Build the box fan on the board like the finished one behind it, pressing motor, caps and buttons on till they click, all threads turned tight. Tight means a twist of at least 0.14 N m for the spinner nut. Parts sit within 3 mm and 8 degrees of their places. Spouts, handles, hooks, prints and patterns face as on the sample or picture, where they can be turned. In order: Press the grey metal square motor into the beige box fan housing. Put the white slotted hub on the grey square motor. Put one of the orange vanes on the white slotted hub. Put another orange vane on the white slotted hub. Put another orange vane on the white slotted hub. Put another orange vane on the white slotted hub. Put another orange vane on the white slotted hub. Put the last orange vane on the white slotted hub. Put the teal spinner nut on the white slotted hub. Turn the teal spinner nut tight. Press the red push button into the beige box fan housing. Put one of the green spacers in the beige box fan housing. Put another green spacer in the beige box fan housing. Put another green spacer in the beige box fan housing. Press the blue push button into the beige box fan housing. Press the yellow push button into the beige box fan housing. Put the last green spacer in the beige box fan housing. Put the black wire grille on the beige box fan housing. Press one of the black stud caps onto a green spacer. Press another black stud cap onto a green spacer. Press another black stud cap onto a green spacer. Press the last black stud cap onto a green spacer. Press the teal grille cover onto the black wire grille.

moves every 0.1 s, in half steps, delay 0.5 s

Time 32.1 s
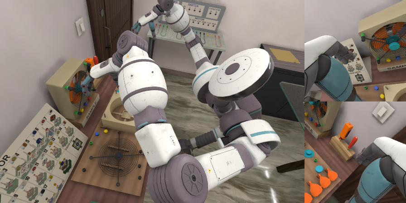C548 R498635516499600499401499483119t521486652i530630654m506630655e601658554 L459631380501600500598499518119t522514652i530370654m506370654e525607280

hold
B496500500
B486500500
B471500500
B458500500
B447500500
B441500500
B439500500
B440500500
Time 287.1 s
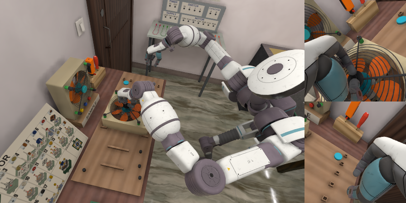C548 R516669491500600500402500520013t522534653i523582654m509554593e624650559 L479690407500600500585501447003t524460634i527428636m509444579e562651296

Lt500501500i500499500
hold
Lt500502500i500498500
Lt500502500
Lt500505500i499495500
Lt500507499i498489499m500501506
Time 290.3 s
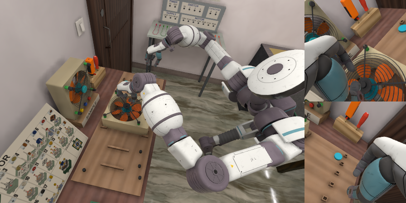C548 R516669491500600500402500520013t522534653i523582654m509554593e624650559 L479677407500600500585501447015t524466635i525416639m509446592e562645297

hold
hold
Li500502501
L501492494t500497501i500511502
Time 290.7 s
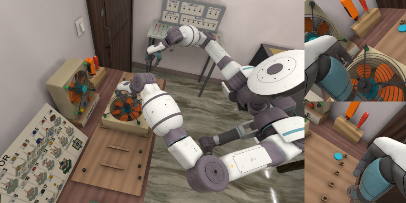C548 R516669491500600500402500520013t522534653i523582654m509554593e624650559 L479677407500600500585501447077t524508654i521375654m509446592e562645297

L505484485t500494501i500514502
L514482467503498499500t500491501i500514501
L521490450t499489500i499511500
L525500436504500497500t499489500i499511500e525506441
L525506432504500497500t500489500i500511500e530508435
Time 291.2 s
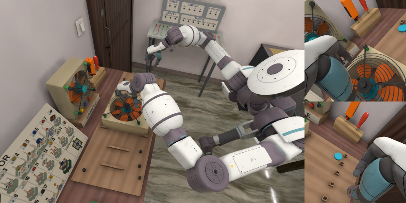C548 R516669491500600500402500520013t522534653i523582654m509554593e624650559 L479677407500600500585501447084t522513652i522371653m509446592e562645297

L526512430t500490500i500511500e532514436
L527516433502500496500t500489500i500511500e533520438
L529520434504500496500t500489500i501511500e538518436
L527524433t500489500i501511500
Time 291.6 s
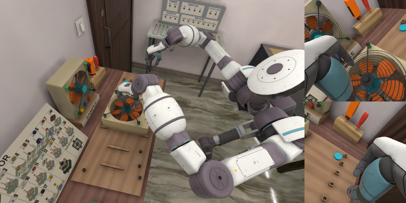C548 R516669491500600500402500520013t522534653i523582654m509554593e624650559 L482674401500600502585501448066t522504653i522388655m509446592e565645291

L527524433504498497500t500489500i501511500
L526528435503498495500t500490500i500505500
L525530436503500495500t500490500i500505500
L524530438504500497500t500490500e545520446
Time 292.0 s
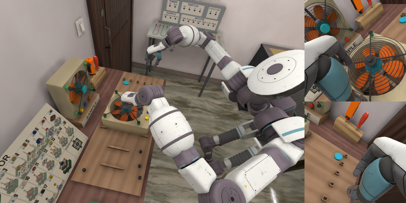C548 R516669491500600500402500520013t522534653i523582654m509554593e624650559 L488676386501600504585501448046t521491653i521402655m509446592e572648277

L525534436504498497500t500499500i500504500e546518449
L524534438504500497500t500495499i501509498m500500498e546520452
L524538443504500497500t500499500i500501500m500500501
L523544445502500496500i500499500m500500501
